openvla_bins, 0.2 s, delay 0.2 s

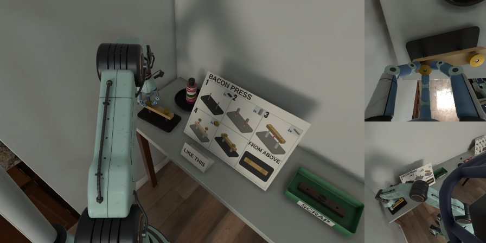R -157 -93 1047, 1 66 76, 24 73 -64, 22, tips 0 -20 146, 16 10 146, -16 10 146. Base. Camera 811, -1 -65 -76

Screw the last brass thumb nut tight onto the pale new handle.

128 128 128 128 107 104 57 128 125 128 131 129 128 125 130 128 128 128 128
